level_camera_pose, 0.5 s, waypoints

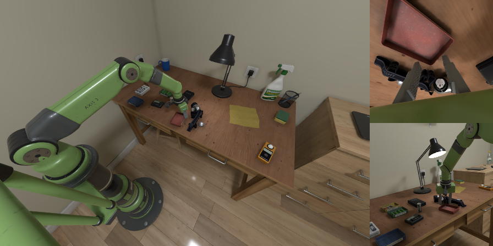R -4 607 575, 20 97 10, -43 0 90, 49. Camera 631, 0 77 64, 100 0 0
R499652394520597510457500590049

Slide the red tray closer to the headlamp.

R490652391520597510457500590049
